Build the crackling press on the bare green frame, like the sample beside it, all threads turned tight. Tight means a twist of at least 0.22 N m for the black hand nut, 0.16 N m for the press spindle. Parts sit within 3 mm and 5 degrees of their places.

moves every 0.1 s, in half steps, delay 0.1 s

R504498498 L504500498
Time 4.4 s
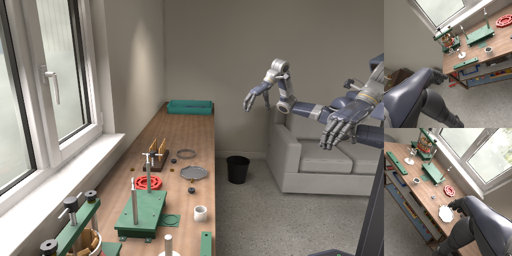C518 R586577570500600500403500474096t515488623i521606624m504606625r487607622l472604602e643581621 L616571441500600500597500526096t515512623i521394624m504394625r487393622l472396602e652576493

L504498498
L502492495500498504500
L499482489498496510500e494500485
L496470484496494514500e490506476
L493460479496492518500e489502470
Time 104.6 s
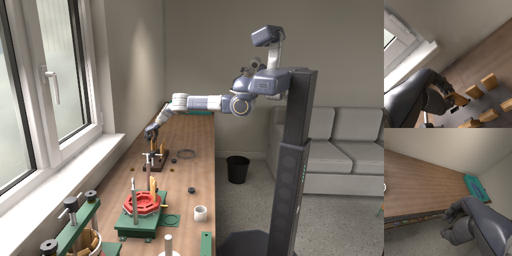C518 R585580702500600500431500573016t515531624i523563626m506562626r490540566l478539559e665576682 L440644637500600500599500488005t515465624i524445626m507444625r490458556l478458551e489565560

L475436443500528500500
L471440423502532499500
L470448412502532499500e492472395
L474456408502532499500e501478398
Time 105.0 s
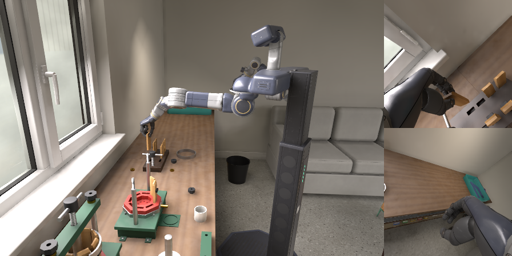C518 R585580702500600500431500573016t515531624i523563626m506562626r490540566l478539559e665577682 L436632627500600500595500470005t514465624i524445626m507444625r490457556l478458551e486559545

L477458406500534500500e508490399
L481462404499534498500e516496401
L485462404499532498500e521504407
L491462401500532500500e526508412
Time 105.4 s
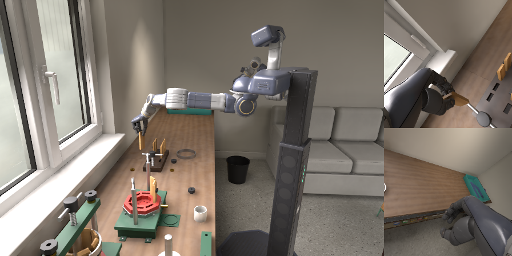C518 R585580702500600500431500573016t515531624i523563626m506562626r490540566l478539559e665576682 L429622603501600501583500444005t514465624i524445626m507444625r490457556l478458551e488556517

L494466399500534500500e530512419
L498466402502534499500
L501466402501534497500
L506466400499534498500
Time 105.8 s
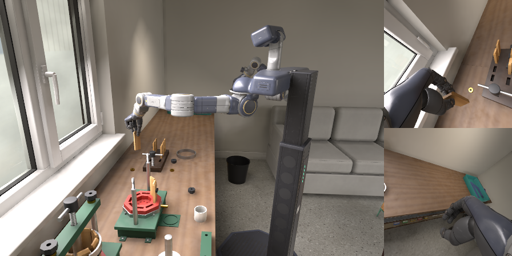C518 R585580702500600500431500573016t515531624i523563626m506562626r490540566l478539559e665577682 L428614582501600501567500426005t514465624i524445626m507444625r490457556l478458551e495560500

L509468401498534501500e531516452
Re502498499 L514468402500534500500t503485495e529508460
L518468400500534500500e524508469
L520470401499534498500e522506473
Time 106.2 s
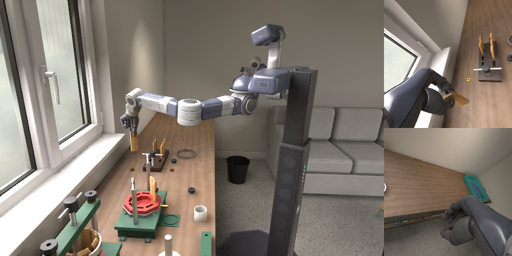C518 R585580702500600500431500573016t515531624i523563626m506562626r490540566l478539559e665576682 L429607559502600501546500411005t515465624i524445626m507444625r490457556l478458551e502563490

Re496498502 L523472402499534498500e520498478
L528476404499534498500e518496482
L533476404498534501500e518494482
L536480404498534501500e518494484
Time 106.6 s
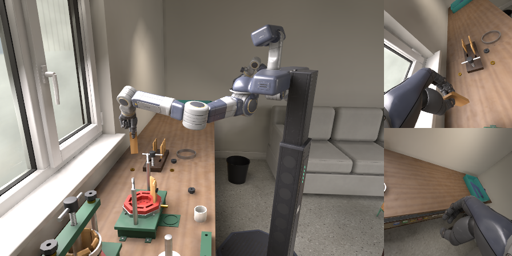C518 R585580702500600500431500573016t515531624i523563626m506562626r490540566l478539559e665576682 L434602540502600501524500403005t515465624i524445626m507444625r490457556l478458551e506563485

L540486404499532498500e515492485
L545496406499528498500e518496482
L548512411499522498500e531504477
L546538424
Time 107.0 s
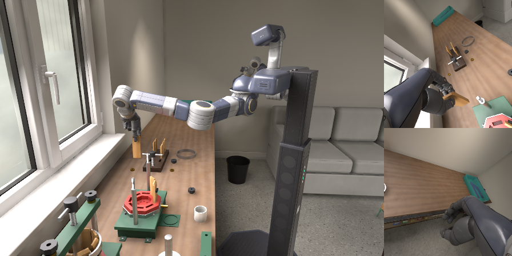C518 R584580702500600500431500573016t515531624i523563626m506562626r490540566l478539559e665576682 L442599519502600501501501400005t515465624i524445626m507444625r490457556l478458551e511561481

L538560439497504499500
L526582464
L515592481e517544493
L507586492e509536500
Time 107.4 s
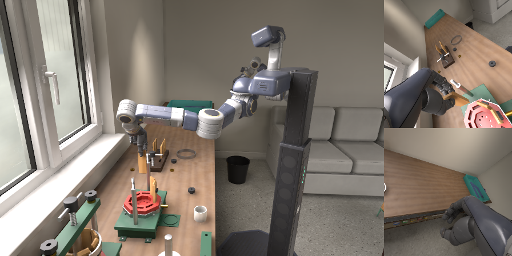C518 R585580702500600500431500573016t515531624i523563626m506562626r490540566l478539559e665576682 L450612505502600500495500400005t515465624i524445626m507444625r490457556l478458551e518569475

L504574498e505536504
L503558501e503530505
L503538501e502518504
L502518499e501506502
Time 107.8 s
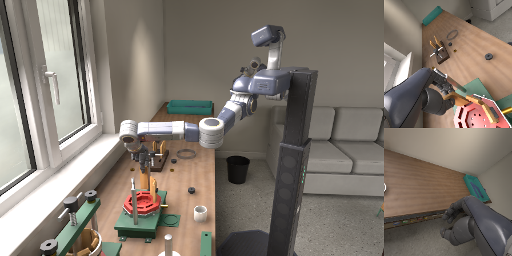C518 R584580702500600500431500573016t515531624i523563626m506562626r490540566l478539559e665576682 L450629505503600500495500400005t515465624i524445626m507444625r490457556l478458551e519577476

hold
hold
hold
hold
hold
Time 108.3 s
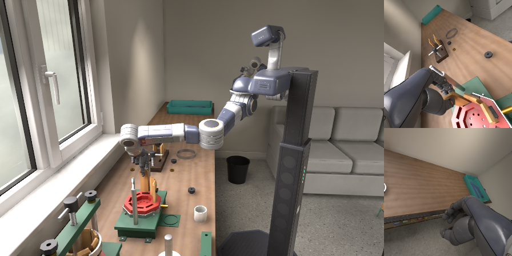C518 R585580702500600500431500573016t515531624i523563626m506562626r490540566l478539559e665576682 L450631504503600499495499400005t515465624i524445626m507444625r490457556l478458551e519578476

L503498501
L504498503
hold
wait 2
L507502496503496501500
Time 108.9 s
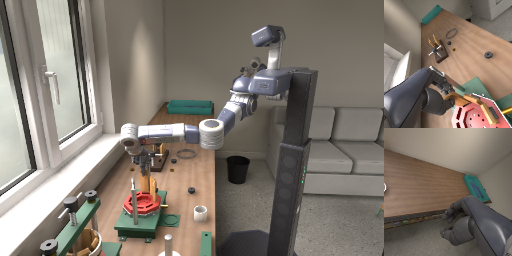C518 R585580702500600500431500573016t515531624i523563626m506562626r490540566l478539559e665576682 L450631505503600499495499400005t515465624i524445626m507444625r490457556l478458551e519578476

L511506494504494503500
L509504495501496502500
L504504498
L502508499
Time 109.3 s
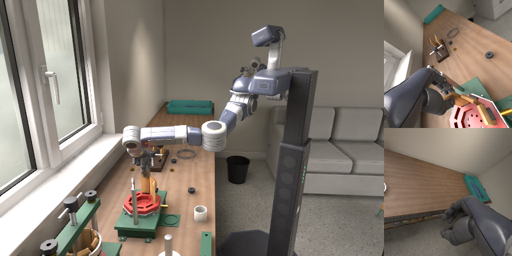C518 R585580702500600500431500573016t515531624i523563626m506562626r490540566l478539559e665576682 L452632504502600501498501400005t515465624i524445626m507444625r490457556l478458551e522579475

L502512499
L502508499
hold
hold
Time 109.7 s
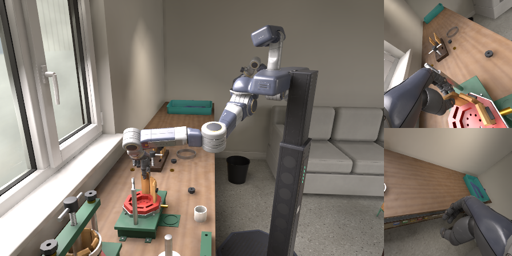C518 R584580702500600500431500573016t515531624i523563626m506562626r490540566l478539559e665576682 L451635504502600501498501400005t515465624i524445626m507444625r490457556l478458551e522580475

L503506501
L503516501
L503518501
L502512499t502488496i498506498m499505498
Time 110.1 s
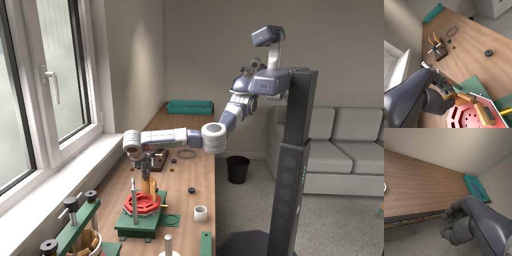C518 R585580702500600500431500573016t515531624i523563626m506562626r490540566l478539559e665576682 L452637504502600501498501400005t515465624i524445626m507444625r490457556l478458551e522581475

L502506499t501496499i499502499m500502499
Lt500501500i500499500m500499500
Lt500502500i500498500m500498500
Lt500503500i500497500m500497500
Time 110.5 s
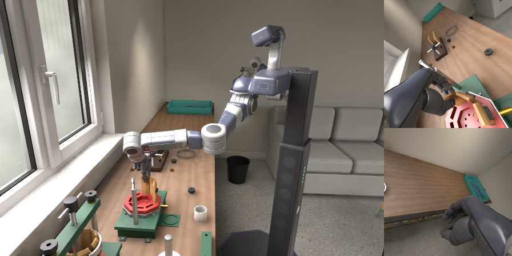C518 R585580702500600500431500573016t515531624i523563626m506562626r490540566l478539559e665576682 L452638504502600501498501400008t515466625i524444626m507443625r490457556l478458551e522582475

Lt500504500i500496500m500496500
Li500494500m500496500r500502504l500502503
Lt501500500r500501503l501503505
Lr500502507l501503505
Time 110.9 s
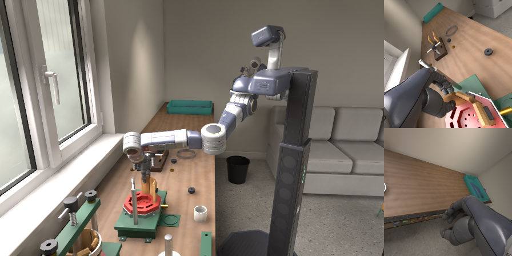C518 R584580702500600500431500573016t515531624i523563626m506562626r490540566l478539559e665576682 L452638504502600501498501400017t515470625i524438626m506438625r490458558l478460553e522582475

Lt500499500r500501504l501501504
L502494499t500503500i500497500m500497500r500500504l500500504
L502476499t500503500r500500502
L502452499r500500502e501474493
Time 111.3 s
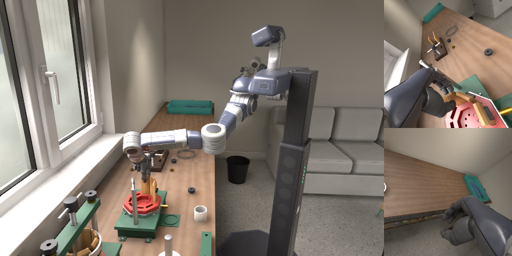C518 R585580702500600500431500573016t515531624i523563626m506562626r490540566l478539559e665576682 L452637504502600501498501400019t515470625i524436626m506436625r490459563l478461558e522582475

L503426501e502460490
L503406501r500500502e498456492
L504398503r500501501e499454494
L505398509r500501501e500452496
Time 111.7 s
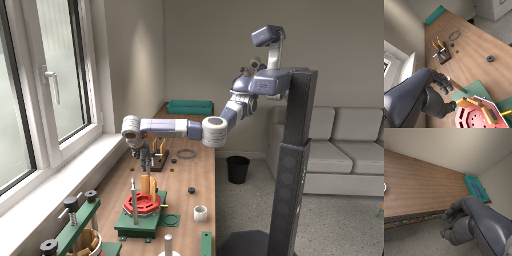C518 R585580702500600500431500573016t515531624i523563626m506562626r490540566l478539559e665576682 L451620504502600500498501400022t515472625i524434626m506435625r490459565l478461559e522574474

L508402523e501454497
L511412542500498500500e501458497
L514438565500488500500
L519466583500478500500
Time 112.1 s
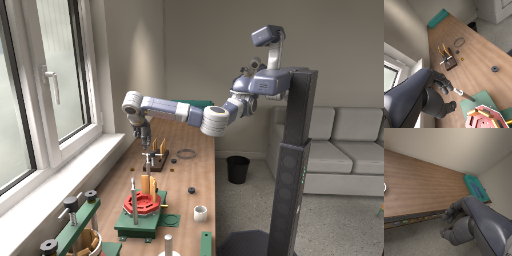C518 R585580702500600500431500573016t515531624i523563626m506562626r490540566l478539559e665576682 L453600511501600500500500400022t515472625i524434626m506435625r490460566l478461559e522564473

L520490594500472500500e517498489
L518508599503468501500e513500491
L518520599503466501500
L516528595500466500500
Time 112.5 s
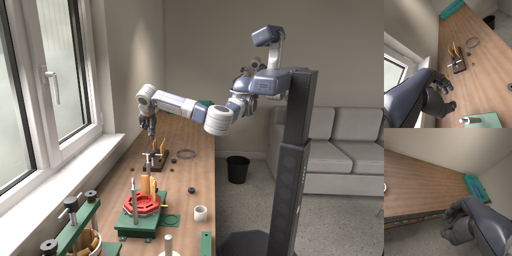C518 R585580702500600500431500573016t515531624i523563626m506562626r490540566l478539559e665576682 L457599533501600501522500402022t515472625i524434626m506435625r490460566l478461559e525563471

L513532597501468502500e486494507
L513536597501468502500e481482510
L512538595503466501500e469478519
L511540594503466501500e457472530
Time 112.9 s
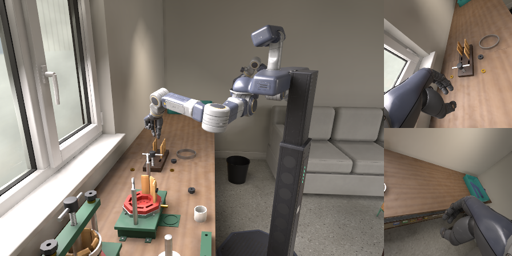C518 R585580702500600500431500573016t515531624i523563626m506562626r490540566l478539559e665576682 L461608557501600501549500413022t515472625i524434626m506435625r490460566l478461559e521560473

L508542593500468500500
L506542592500468500500
L504542593501466502500
L504542593501466502500
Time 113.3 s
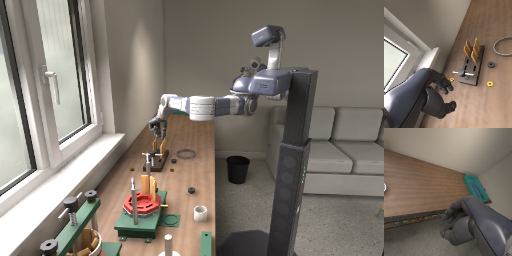C518 R585580702500600500431500573016t515531624i523563626m506562626r490540566l478539559e665576682 L462616575501600501566500425022t515472625i524434626m506435625r490460566l478461559e511555481

L503542591500466500500
L500544590500466500500
L498544591501466502500
L496544590501466502500e447540614
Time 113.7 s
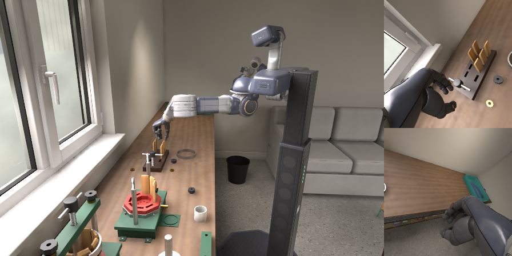C518 R585580702500600500431500573016t515531624i523563626m506562626r490540566l478539559e665576682 L462626596501600500583500444022t515472625i524434626m506435625r490460566l478461559e495557501

Re500498500 L494544591501466502500e459536619
L493544590500468500500e471540621
L489544587500468500500e484540619
L486542584501468502500e495536620
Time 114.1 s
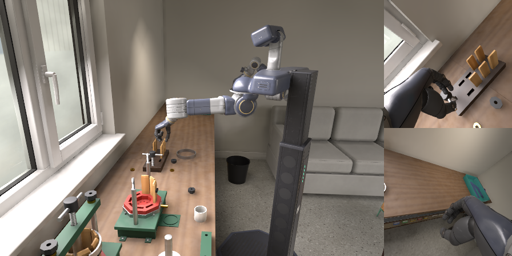C518 R585580702500600500431500573016t515531624i523563626m506562626r490540566l478539559e665576682 L461636617501600500594499466022t515472625i524434626m506435625r490460566l478461559e486566527

L484538576501472502500e505532608
L483532563500476500500e512524591
L483522545500482500500
L485514531501488502500
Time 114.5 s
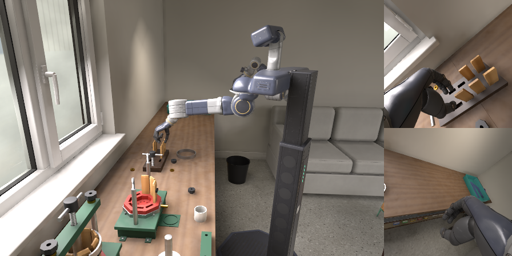C518 R585580702500600500431500573016t515531624i523563626m506562626r490540566l478539559e665576682 L457645633501600500599499486022t515472625i524434626m506435625r490460566l478461559e487573550

L491508514501494502500
hold
hold
hold
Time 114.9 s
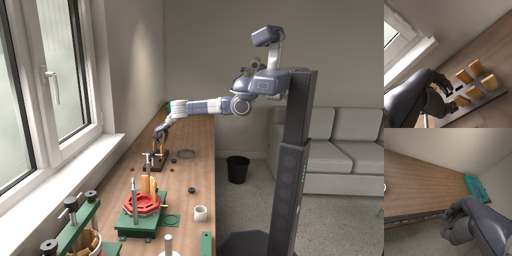C518 R585580702500600500431500573016t515531624i523563626m506562626r490540566l478539559e666576682 L456646636500600500600500491022t515472625i524434626m506435625r490460566l478461559e489575557

hold
L501498497
L500498496
hold
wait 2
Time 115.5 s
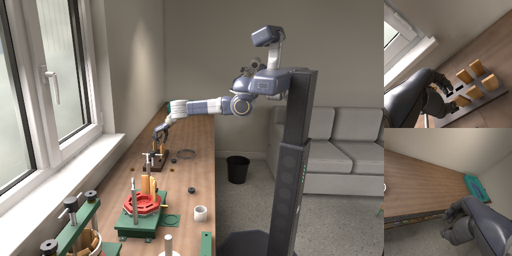C518 R585580702500600500431500573016t515531624i523563626m506562626r490540566l478539559e665576682 L455646636500600500600500490022t515472625i524434626m506435625r490460566l478461559e489575556

L501518497
L501540497
L501544497
L501536497
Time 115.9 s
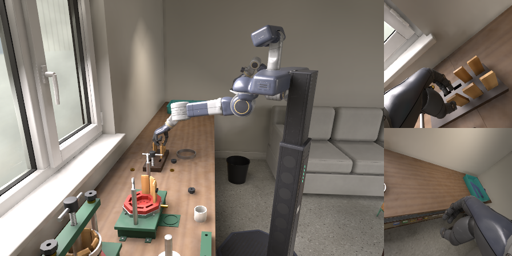C518 R585580702500600500431500573016t515531624i523563626m506562626r490540566l478539559e665576682 L456652636500600500600500490022t515472625i524434626m506435625r490460566l478461559e489577557

L501520497
L501506497
hold
Lt500495500i500506500m500504500
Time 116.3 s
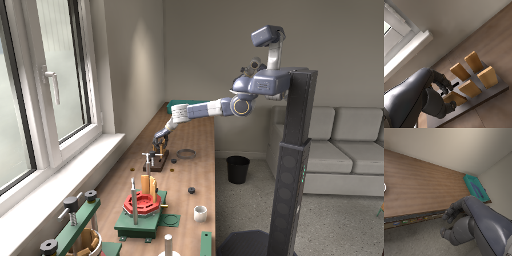C518 R585580702500600500431500573016t515531624i523563626m506562626r490540566l478539559e665576682 L455656636500600500600500490022t515472625i524434626m506435625r490460566l478461559e490580558

Lt500494500i500507500m500505500
Li499507500m500505500
Lt500495500i499507500m500505500
Lt500495500i500507500m500505500
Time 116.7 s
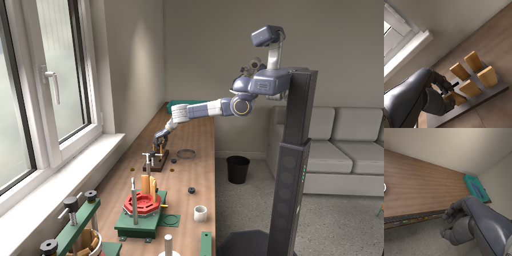C518 R585580702500600500431500573016t515531624i523563626m506562626r490540566l478539559e665576682 L455656636500600500600500490011t515466625i524441626m506440625r490460566l478461559e490580557

Lt500497500i500506499m500506500
Li500503498m500501499
Lt501491497i499506498m500502498r500500499
Lt501485495i498507497m499504497r500500497l501500498
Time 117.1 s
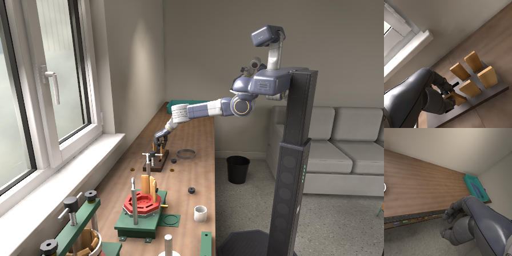C518 R585580702500600500431500573016t515531624i523563626m506562626r490540566l478539559e665576682 L455656636500600500600500490007t515466625i524445626m507443626r490460566l478461559e490580557

Lt502483494i498510497m499507497
L501496497r500500497l501499497
L501482497r500500497
L501468497i497510496r500500497l500500498e495478496
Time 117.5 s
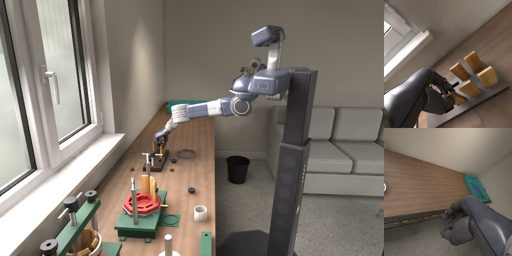C518 R585580702500600500431500573016t515531624i523563626m506562626r490540566l478539559e665576682 L455654636500600500600500490005t515464625i525445626m506444625r490460562l479460556e490580557

L501460497r500500497l500500498e495474498
L501460497e495478496
L501474497r500499497l500499498
hold
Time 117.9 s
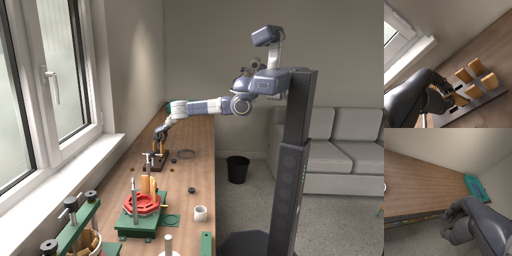C518 R585580702500600500431500573016t515531624i523563626m506562626r490540566l478539559e666576682 L456647636500600500600500490005t515465625i525446626m506444625r490460559l479460554e489575556

hold
Lr500499498l500499498
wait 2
L500476496r499498499
L499450489
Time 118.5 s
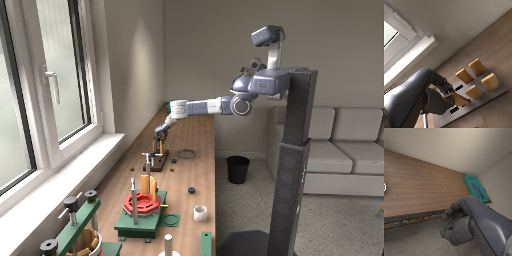C518 R585580702500600500431500573016t515531624i523563626m506562626r490540566l478539559e666576682 L456647636500600500600500490005t515465625i525446626m506444625r490458556l478458551e489575556

L491430471
L486424448499502498500e486456448
L482428431500506500500e488454425
L479438418500512500500e493464409
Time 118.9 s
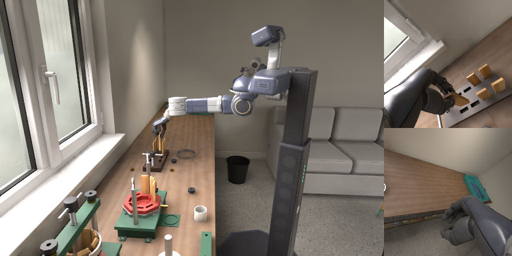C518 R585580702500600500431500573016t515531624i523563626m506562626r490540566l478539559e665576682 L453632628500600500599500489005t515465625i525446626m506444625r490457556l478458551e486565544

L479448409500518500500e501470395
L479454405500524500500e510476391
L483460403500526500500e521482385
L484466400500526500500e530488389
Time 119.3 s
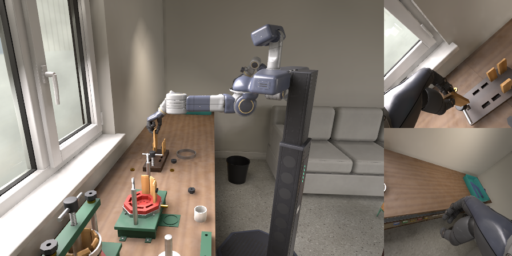C518 R585580702500600500431500573016t515531624i523563626m506562626r490540566l478539559e666576682 L448621611499600500597501477005t515465625i525446626m506444625r490457556l478458551e486561526

L484470400500526500500e538488396
L484474397500528500500e544494404
L486478397500528500500e553500407
L488484396502526499500e555510417
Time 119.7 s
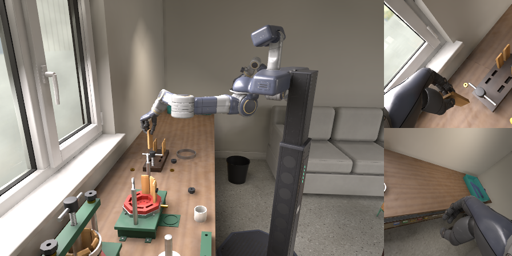C518 R585580702500600500431500573016t515531624i523563626m506562626r490540566l478539559e665576682 L444615589499600500590501457005t515465625i525446626m506444625r490457556l478458551e494558502

L490488395500526500500e557516427
Re496500502 L490492395500528500500e557520436
L492496395500528500500e553530447
L492500395500526500500t504483494m500506497e553534454
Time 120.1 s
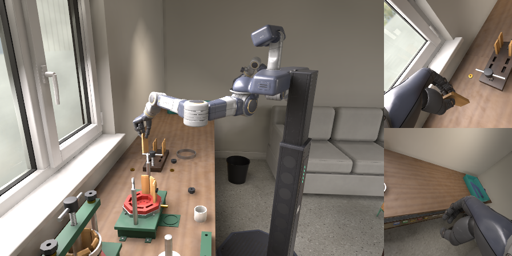C518 R585580702500600500431500573016t515531624i523563626m506562626r490540566l478539559e665576682 L441612566499600501580501440005t515465625i525446626m506444625r490457556l478458551e507561484

L494504395500518500500e547528464
L497508395498510501500e543524470
L500512396e544522472
L500516396500502500500e541526479
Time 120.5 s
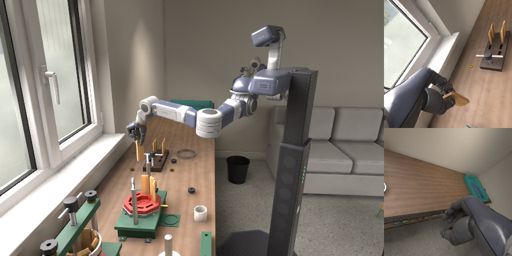C518 R585580702500600500431500573016t515531624i523563626m506562626r490540566l478539559e665577682 L439613540499600502570502429005t515465625i525445626m507444625r490457556l478458551e521569473

L502522397499502498500e536524483
L503526399e534524487
L504532401e528524490
L507534406e529522491
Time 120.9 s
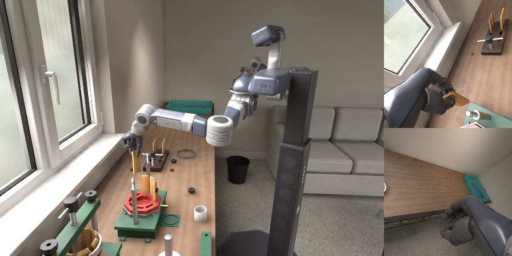C518 R585580702500600500431500573016t515531624i523563626m506562626r490540566l478539559e665576682 L439618519500600501570501429005t515465625i525445626m507444625r490457556l478458551e527574471

L508538421e520524496
L509540439e515524499
L505538466e510520502
L502534487e502516504
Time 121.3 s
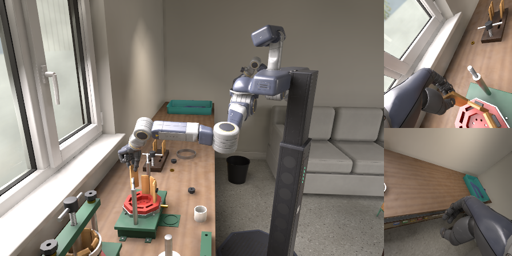C518 R585580702500600500431500573016t515531624i523563626m506562626r490540566l478539559e665576682 L440628501500600501570501429005t515465625i525445626m507444625r490457556l478458551e532580469

L502520499
hold
hold
hold
